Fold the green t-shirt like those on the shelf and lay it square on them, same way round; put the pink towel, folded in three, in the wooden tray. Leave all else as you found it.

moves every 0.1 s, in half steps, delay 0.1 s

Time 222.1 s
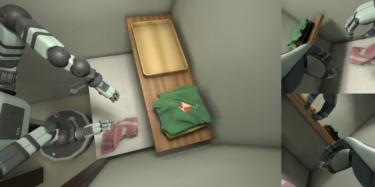C571 R478671265569569522566428520024t513521604i518558605m503558605r489558602e414597222 L480656294509600495412510546027t513481604i517441605m503440606r490440602e397603349

R496528496499498504500t500491500i500509500m500510500r500510500 L502530513499494499500t500507500i500493500m500493500r500494500
R494534495497498506500t500492500 L505540518500492497500r500495500
R491544495496498507500 L507552522500490497500
R490550493498496509500 L507560525500490497500
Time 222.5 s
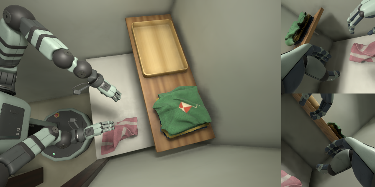C571 R477679264565573521569431523043t513512604i518567605m503568605r489568602e418601223 L481666298510599496409511540041t512487604i517434606m503433606r490434602e399607352

R491554492498496509500 L506562527499490499500
R492554491498496509500 L506564527500488500500
R491554492498496509500 L507562525501488499500
R490552493496498507500 L507562525500488497500
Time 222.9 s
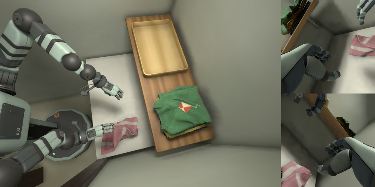C571 R476690262560577522572436526044t513511604i518567605m503568605r489568602e421604223 L483678304511599496407512534042t512488604i517434605m503433606r490433602e401611354

R490552493496498507500 L506562527499488499500
R493552493498496509500 L506562527499488499500e518538513
R491546495498496509500 L507554522500490497500e516536512
R491538495497498506500 L504544520500492497500
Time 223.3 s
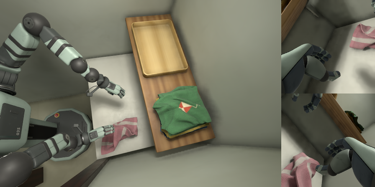C571 R475701261555581521575441529044t513511604i518567605m503568605r489568602e424609227 L485692309513599496404513525042t512488604i517434605m503433606r490433602e404618357

R494528495499498504500 L502532513501494499500
R496520496499498504500 L502524507500496500500
L500512503
R496502499
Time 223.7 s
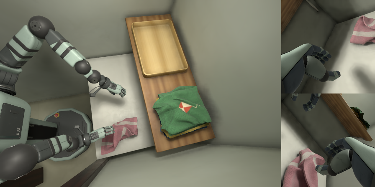C571 R474707260552583521577444531044t513511604i518567605m503568605r489568602e425612232 L486699313513599497403514521042t512488604i517434605m503433606r490433602e406622358

hold
hold
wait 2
R497500500e508504485
Re520508459
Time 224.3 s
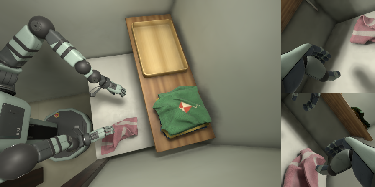C571 R474707260552583521577444531044t513511604i518567605m503568605r489568602e425612231 L486699313513599497403514521042t512488604i517434606m503433606r490433602e406623359

R499500499e526510440
Re525514436
Re521518438
R496498502e519520439
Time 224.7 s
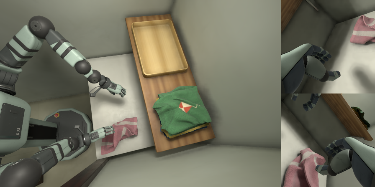C571 R474708260552583521577444531044t513511604i518567605m503568605r489568602e430615217 L486699312513599497403514521042t512488604i517434605m503433606r490433602e406623359

R496498502t500502500i500499500m500499500r500499500e517522445
R499500501499496501500r500497500e506508476
R501502501496494504500t500507500i500496500m500498500e492488512
R507500504492490506500t500502500i500498500m500497500
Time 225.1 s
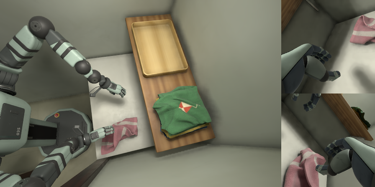C571 R474708260551583521577445532043t513512604i518567605m503567605r489567602e432617209 L486699312513599497403514521042t512488604i517434606m503433606r490433602e406623359

R509502505491486508500t500504500i500497500
R512504505489482512500t500499500i499500500
R514506505487480515500
R516506506485478514500i500501500
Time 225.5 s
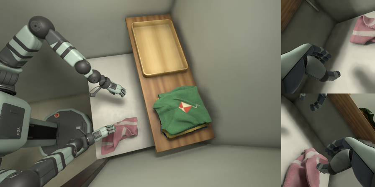C571 R477709262542589519576454546036t513515604i518564605m503565605r489565602e428612215 L486699313513599497403514521042t512488604i517434605m503433606r490433602e406623359

R513508506485478514500
R512508508484476515500
R510508507484476515500
R510508507484478512500
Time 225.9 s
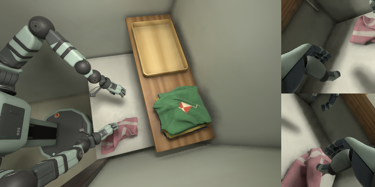C571 R480711263529595514571469563038t513514604i518565605m503565605r489565602e428611216 L486699313513599497403514521042t512488604i517434605m503433606r490433602e406623359

R510510507482478508500
R509512508482476505500
R506514508483474504500
R506514508483474504500
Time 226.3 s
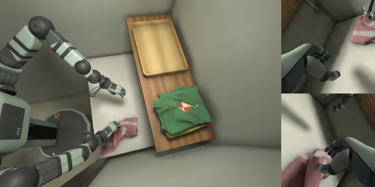C571 R482714265521598506560482578038t513514604i518565605m503565605r489565602e428613219 L486699313513599497403514521042t512488604i517434605m503433606r490433602e406623359

R506514508483476507500
R503514508485478505500
R502512507486482504500
R502510504490486502500
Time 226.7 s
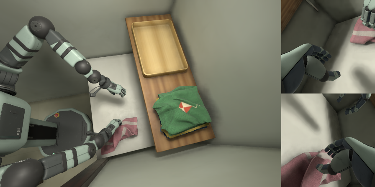C571 R483718267517598497545495589038t513514604i518565605m503565605r489565602e430615223 L486699313513599497403514521042t512488604i517434605m503433606r490433602e406623359

R500506503493490502500
R500502500496494502500
R499500499
hold
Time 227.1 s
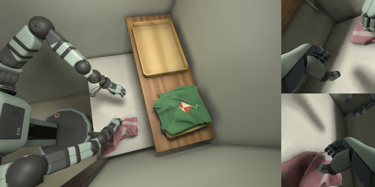C571 R484719267516599493539500592038t513514604i518565605m503565605r489565602e430617225 L486699313513599497403514521042t512488604i517434605m503433606r490433602e406623359

hold
R499502499
R500508497
R503512497
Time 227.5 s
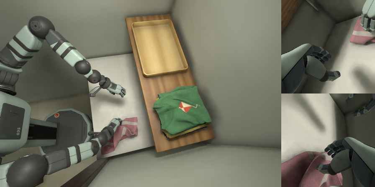C571 R484720267516599493539500592038t513514604i518565605m503565605r489565602e430617225 L486699313514599497403514521042t512488604i517434605m503433606r490433602e406623359

R503516497
R503520497
R503522497
R503522497
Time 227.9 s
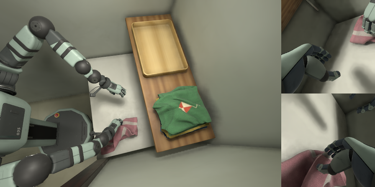C571 R485724267516599493539500592038t513514604i518565605m503565605r489565602e432621225 L486699313513599497403514521042t512488604i517434605m503433606r490433602e406623359

R501518499
R501512499
R500508497
R499504499
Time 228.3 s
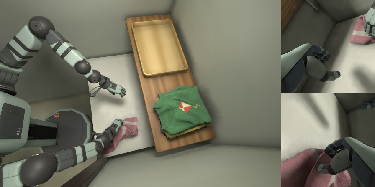C571 R485728267516599493539500592038t513514604i518565605m503565605r489565602e434624225 L486699313513599497403514521042t512488604i517434605m503433606r490433602e406623359

hold
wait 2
Rt500503500i500496500m500496500r500496500
Rt500505500i500495500m500495500r500495500
Ri500495500m500495500r500495500
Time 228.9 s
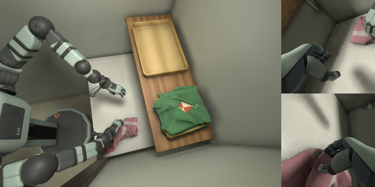C571 R485728267516598493539500592035t513515604i518563605m503563605r489564602e434624225 L486699313513599497403514521042t512488604i517434605m503433606r490433602e406623359

Rt500504500i500495500m500495500r500495500
Rt500504500i500495500m500495500r500495500
Ri500495500m500494500r500495500
Rt500504500i500494500m500494500r500495500
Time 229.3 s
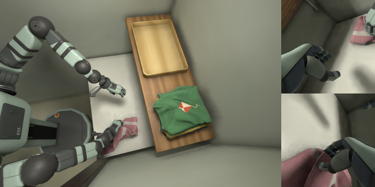C571 R485728267516598493539500592023t513521604i518556605m503556606r489557602e434624225 L486699313513599497403514521042t512488604i517434605m503433606r490433602e406623359

Rt500504500i500494500m500494500r500495500
Rt500504500i500494500m500494500r500495500
Rt500504500i500494500m500494500r500495500
Rt500504500i500494500m500494500r500495500
